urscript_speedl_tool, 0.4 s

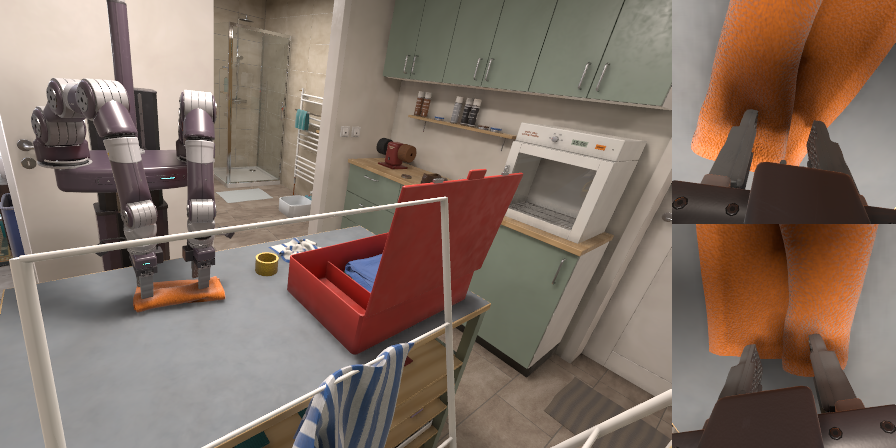R -446 580 790, -5 100 5, 61 7 -79, 45. L -324 581 863, -5 100 6, -62 -8 78, 47. Base. Camera 1462, 5 38 92, 99 -13 0

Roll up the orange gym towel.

speedl(in_tool([0.000, 0.017, -0.026, 0.09, 0.00, 0.00]), a=5) # right
rq_move(109) # right
speedl(in_tool([0.001, -0.011, -0.022, -0.07, 0.01, 0.00]), a=5) # left
rq_move(115) # left
set_base([0.000, 0.000, 0.000])
